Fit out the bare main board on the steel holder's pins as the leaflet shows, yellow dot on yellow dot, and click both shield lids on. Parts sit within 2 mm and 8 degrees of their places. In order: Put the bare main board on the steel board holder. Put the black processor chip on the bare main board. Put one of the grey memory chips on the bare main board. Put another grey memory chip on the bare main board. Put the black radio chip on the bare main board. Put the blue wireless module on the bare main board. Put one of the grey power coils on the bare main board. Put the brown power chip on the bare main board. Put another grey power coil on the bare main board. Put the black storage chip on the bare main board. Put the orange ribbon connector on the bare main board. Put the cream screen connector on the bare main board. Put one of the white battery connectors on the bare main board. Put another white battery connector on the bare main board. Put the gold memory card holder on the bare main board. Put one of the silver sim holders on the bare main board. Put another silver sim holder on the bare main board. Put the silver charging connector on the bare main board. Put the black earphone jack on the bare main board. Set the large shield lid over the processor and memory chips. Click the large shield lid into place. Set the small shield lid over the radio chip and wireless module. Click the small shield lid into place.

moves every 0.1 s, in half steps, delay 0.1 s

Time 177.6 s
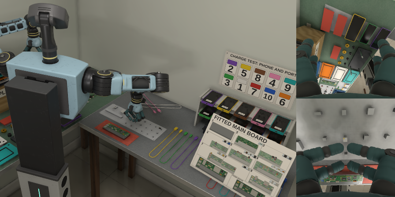C532 R497773623495600493581500441004t519490609i519510609m481510609r481490609e525675569 L349698661500600500597500475112t519566631i519434631m481434631r481566631e293655611

R500524496
R500518498
R500512498
hold
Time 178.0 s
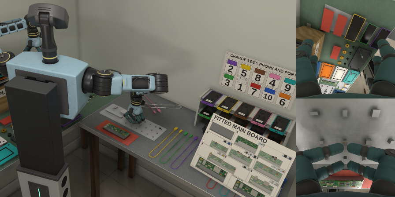C532 R497777623495600492583500444004t519490609i519510609m481510609r481490609e524677570 L349698661500600500597500475112t519566631i519434631m481434631r481566631e293655611

hold
hold
Rt500505500i500495500m500496500r500505500
hold
Rt500505500m500496500
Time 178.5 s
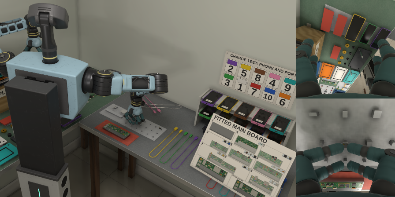C532 R497778623495600493583500444000t519492609i519508609m481509609r481492609e524677570 L349698661500600500597500475112t519566631i519434631m481434631r481566631e293655611

Rt500500499i500499500m500500499r500500499
Rt500500499i500498498m500500499r500500499
hold
Rt500502499i500497498m500498499r500502499
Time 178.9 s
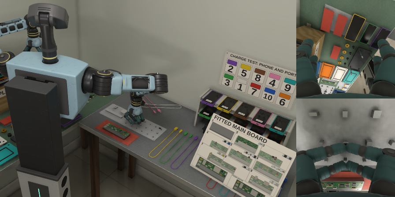C532 R497778623495600493583500444000t519492609i519507609m481508608r481493608e524677570 L349698661500600500597500475112t519566631i519434631m481434631r481566631e293655611

Ri500498499m500498500
hold
hold
R498494498
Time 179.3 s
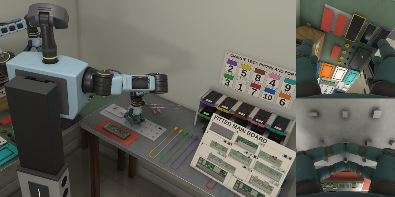C532 R497778623495600493583500444000t519493609i519507609m481507609r481493608e524677570 L349698661500600500597500475112t519566631i519434631m481434631r481566631e293655611

R498488496
R496480490
R495476480
R489474460
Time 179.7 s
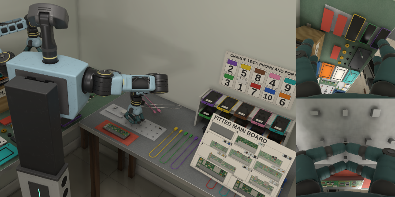C532 R497776622495600493583500444000t519493609i519508609m481507609r481493608e525676569 L349698661500600500597500475112t519566631i519434631m481434631r481566631e293655611

R484474438
R476476411
R471480395
R467488389
